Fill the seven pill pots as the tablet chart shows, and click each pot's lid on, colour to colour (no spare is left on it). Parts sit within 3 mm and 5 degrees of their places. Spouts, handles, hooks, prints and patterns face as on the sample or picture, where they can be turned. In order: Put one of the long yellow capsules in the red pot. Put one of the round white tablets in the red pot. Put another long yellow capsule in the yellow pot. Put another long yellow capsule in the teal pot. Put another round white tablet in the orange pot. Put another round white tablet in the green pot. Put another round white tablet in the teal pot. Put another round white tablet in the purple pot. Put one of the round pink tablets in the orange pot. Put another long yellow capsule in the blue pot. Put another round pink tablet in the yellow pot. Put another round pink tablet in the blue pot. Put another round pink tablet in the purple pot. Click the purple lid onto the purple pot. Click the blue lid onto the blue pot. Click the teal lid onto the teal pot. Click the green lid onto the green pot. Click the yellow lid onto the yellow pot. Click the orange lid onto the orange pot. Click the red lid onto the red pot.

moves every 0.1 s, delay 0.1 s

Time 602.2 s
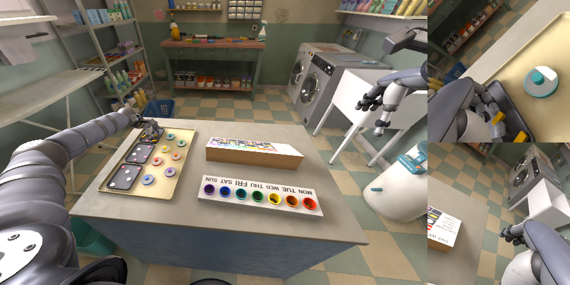C542 R596553330500600500535500594096t515488623i521606624m504606625r487607622l472604602e626549252 L420637413500600500476500403002t518466606i518441608m507457574r490460566l479461560e395572314 E520542

Lt500498500i500505500
Lt500501499i500501499
Lt500498498i500502498m500500497r500499498l500500498
Lr500500497l501500497
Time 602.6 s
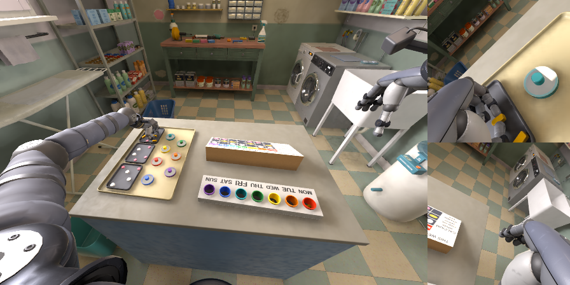C542 R596553330500600500535500594096t515488623i521606624m504606625r487607622l472604602e626549252 L420637413500600500476500403001t517466606i519444608m507457574r490460566l479461560e395572314 E520542

Lt501496498i501503499m500500497
Lt501497499m500500497r500500497l501499497
Lm500500497r500500497
Lm500500497l500500498
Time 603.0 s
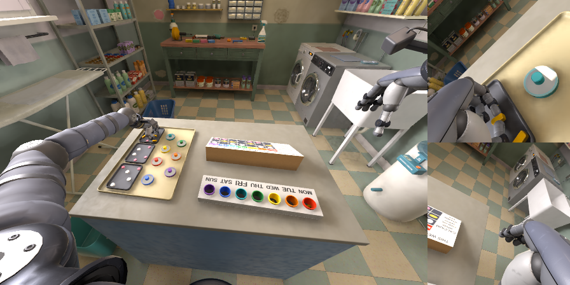C542 R596553330500600500535500594096t515488623i521606624m504606625r487607622l472604602e626549252 L420637413500600500476500403000t518465605i519444607m507456570r490460562l479460556e395572314 E520542

Lt500497499i500504499m500500497r500500497l500500498
hold
L501497500m500500497r499499498l500499498
L500494500
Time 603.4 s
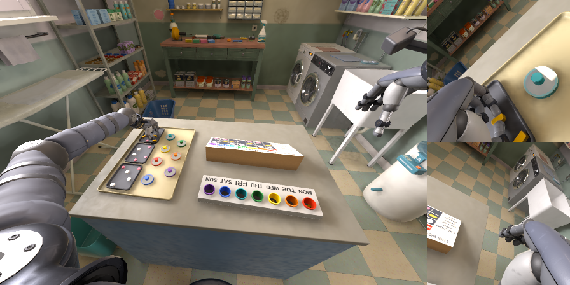C542 R596553330500600500535500594096t515488623i521606624m504606625r487607622l472604602e626549252 L420637413500600500475500403000t517465606i519445608m507456566r490460559l479460554e395572314 E520542

L500491500
L500488500m500499499r500499499l500499499
L500481500
L501473499
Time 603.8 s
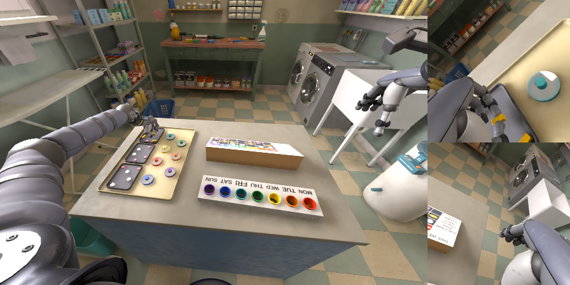C542 R596553330500600500535500594096t515488623i521606624m504606625r487607622l472604602e626549252 L420631412500600500476500403000t517465606i519445608m507456564r490458558l478458552e394570313 E520542

L505463496
L512459490
L524468480
L534482470e488490490
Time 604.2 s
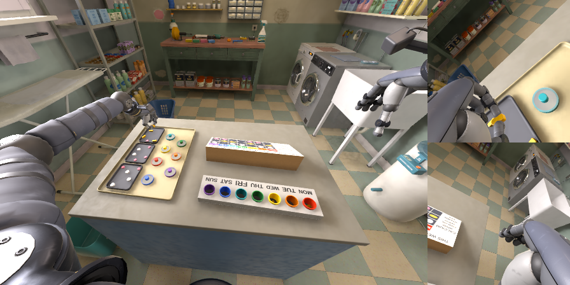C542 R596553330500600500535500594096t515488623i521606624m504606625r487607622l472604602e626549252 L424617410500600501476501403000t517465606i519445608m507455564r490458557l478458552e391566312 E520542

L540493466e489492489
L542498465
L542500465499501500500
L541500465
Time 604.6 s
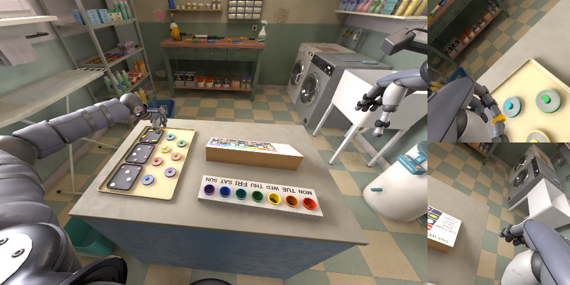C542 R596554330500600500535500594096t515488623i521606624m504606625r487607622l472604602e626549252 L441615395500600501475501403000t517465606i519445608m507455564r490458557l478458552e386563307 E520542

L542500465
L542500465
L542500466
L541500466e509502510
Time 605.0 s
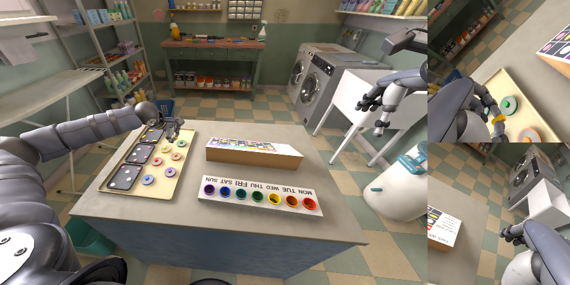C542 R596554330500600500535500594096t515488623i521606624m504606625r487607622l472604602e626549252 L459614379500600500475500403000t517465606i519445608m507455564r490458557l478458552e387564308 E520542

L541500465500501500500e513502513
L541500465
L542500465499501500500
L542500465
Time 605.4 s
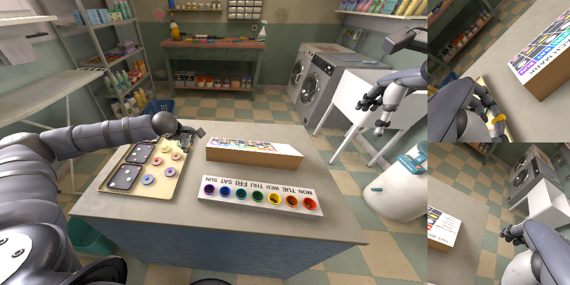C542 R596553330500600500535500594096t515488623i521606624m504606625r487607622l472604602e626549252 L477614364500600501474501403000t517465606i519445608m507455564r490458557l478458552e392565313 E520542

L541500466
L541501466500501500500e533508521
L542500465e538507522
L542499465
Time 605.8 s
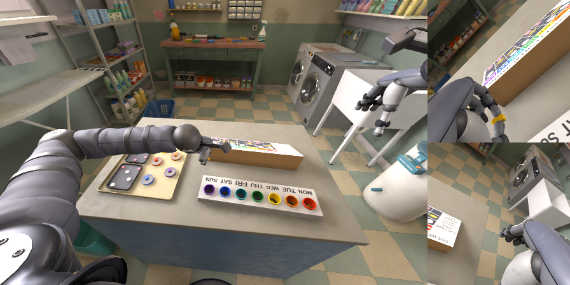C542 R596553330500600500535500594096t515488623i521606624m504606625r487607622l472604602e626549252 L497614347500600501473501404000t517465606i519445608m507455564r490458557l478458552e409570324 E520542

L541500465
L541501466499501500500
L541504465e553511512
L539508467e553510508
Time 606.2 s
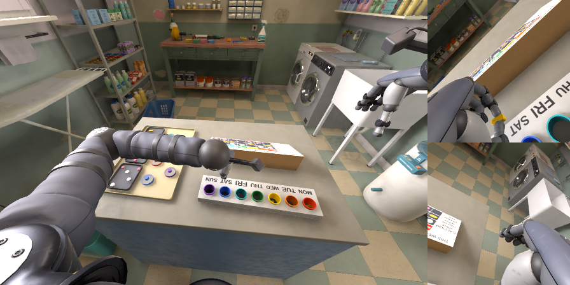C542 R596553330500600500535500594096t515488623i521606624m504606625r487607622l472604602e626549252 L513615334500600500472500404000t517465606i519445608m507455564r490458557l478458552e425574330 E520542

L529519475e538514502
L518529485e522518497
L508529493e508515496
L502522498
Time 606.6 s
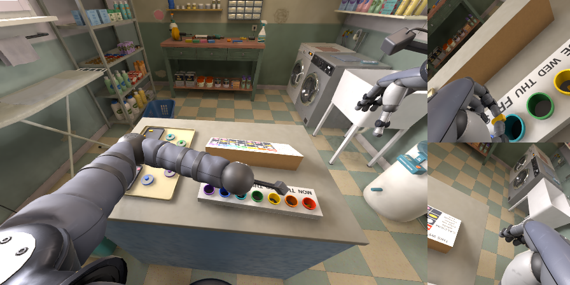C542 R596553330500600500535500594096t515488623i521606624m504606625r487607622l472604602e626549252 L524625324500600500472500404000t517465606i519445608m507455564r490458557l478458552e442582331 E520542

L499511500
L499504500
L500500500
hold
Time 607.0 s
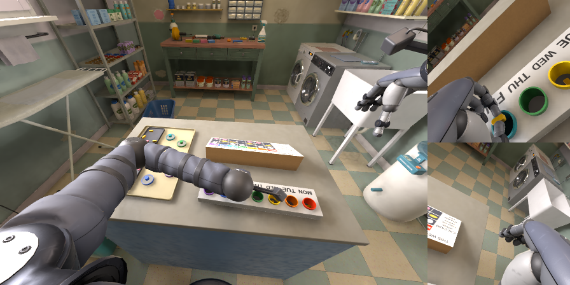C542 R596554330500600500535500594096t515488623i521606624m504606625r487607622l472604602e626549252 L524628324500600500472500404000t517465606i519445608m507455564r490458557l478458552e441583330 E520542

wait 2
L500499500t500499500i500502499
L500498500t501500500i500501500
L500498500t500502500i500498500
L499497500t500503501i500497500
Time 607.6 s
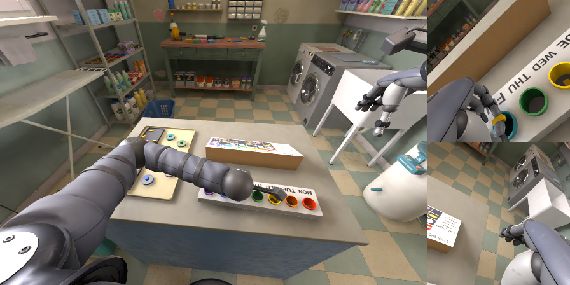C542 R596554330500600500535500594096t515488623i521606624m504606625r487607622l472604602e626549252 L524628324500600500472500404001t518466606i519444608m507455564r490458557l478458552e441583330 E520542

L494489501t500504501i500496500
L486483503t500507500i499491500m500501502r500500502l500500501
L471486507500502500500t500505500i499491499m500501505r500502503l500502503
L456493510500503500500t500503499m500500506r500501506l500501503
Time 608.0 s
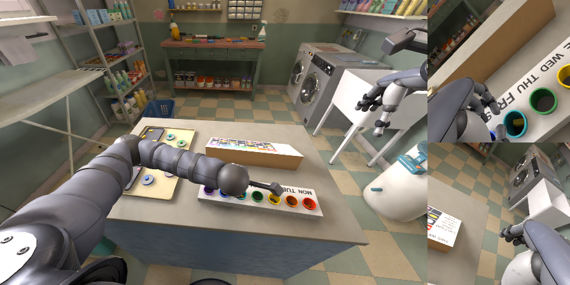C542 R596554330500600500535500594096t515488623i521606624m504606625r487607622l472604602e626549252 L520623325500600500472500404010t517472607i518437608m507456565r490458558l478458553e438581330 E520542

L448497512500504500500m499500506l501503504e437485486
L446499513500505500500m499500505r500500504l501501503e433483478
L447500513500505500500l501501503e433481471
L447500512500505500500m500500502r500500502e435478464
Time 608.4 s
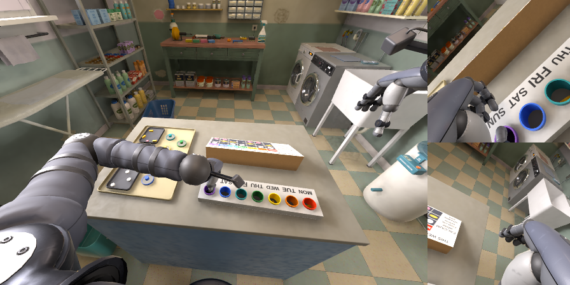C542 R596553330500600500535500594096t515488623i521606624m504606625r487607622l472604602e626549252 L498622331500600500466500406013t518473606i518433607m506456573r490460564l479461557e413575325 E520542

L447500512500506500500l500500502
L446500513500506500500
L446500513500506500500r500500501
L446500513500507500500
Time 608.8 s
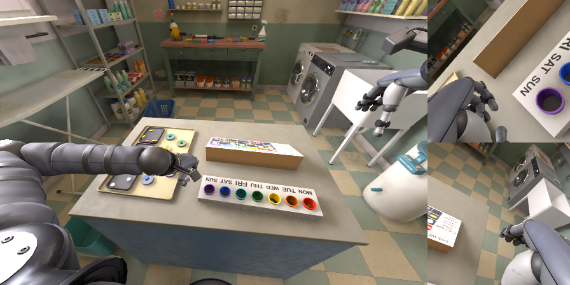C542 R596553330500600500535500594096t515488623i521606624m504606625r487607622l472604602e626549252 L475622336500600500457500410014t518473606i518433607m506456574r490460566l479461559e386566307 E520542

L447500513500507500500
L447500513500507500500
L446500513500507500500
L446499513500507500500
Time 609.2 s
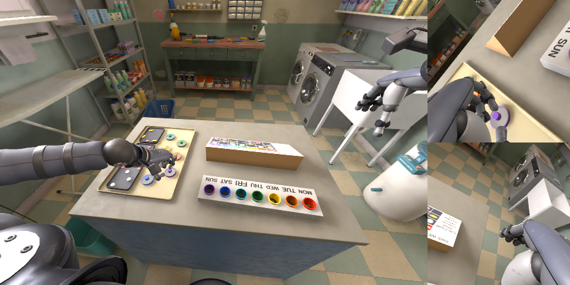C542 R596553330500600500535500594096t515488623i521606624m504606625r487607622l472604602e626549252 L451622342500600500448500415014t518473606i518433607m506456574r490460566l479461560e371555285 E520542

L447499513500506500500
L447500513500506501500e494490474
L447501513500506501500e496495480
L448502512500506500500
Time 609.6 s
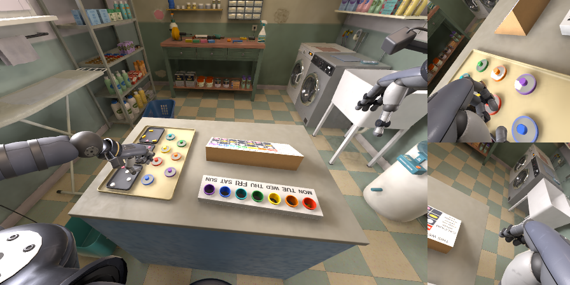C542 R596553330500600500535500594096t515488623i521606624m504606625r487607622l472604602e626549252 L428621348500600500441500420014t518473606i518433607m506456574r490460566l479461560e367548270 E520542

L451508511500506500500
L459515510500505500500
L475520506500504500500
L491522502
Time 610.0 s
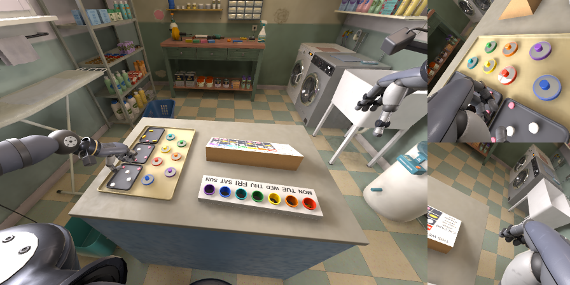C542 R596553330500600500535500594096t515488623i521606624m504606625r487607622l472604602e626549252 L408627353501600500434500424014t518473606i518433607m506456574r490460566l479461560e367549267 E520542

L499514500
L500505499
hold
hold
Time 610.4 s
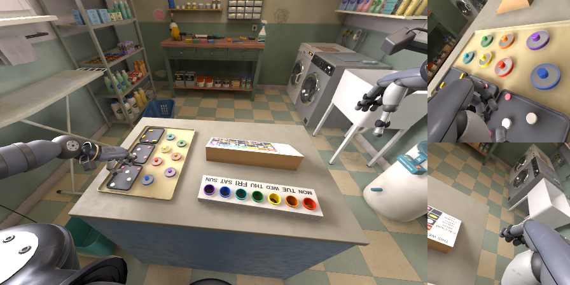C542 R596553330500600500535500594096t515488623i521606624m504606625r487607622l472604602e626549252 L408631353500600500434500425014t518473606i518433607m506456574r490460566l479461560e367549269 E520542

L500508500
L499516501
L499517501
L500512500
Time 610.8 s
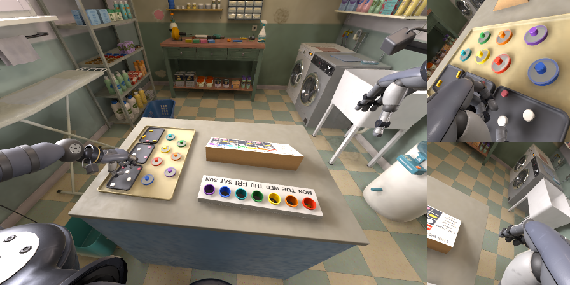C542 R596553330500600500535500594096t515488623i521606624m504606625r487607622l472604602e626549252 L407636353500600500434500425014t518473606i518433607m506456574r490460566l479461560e367550270 E520542

L500506499
Li500500501
Lt500500501
L500501500500501500500
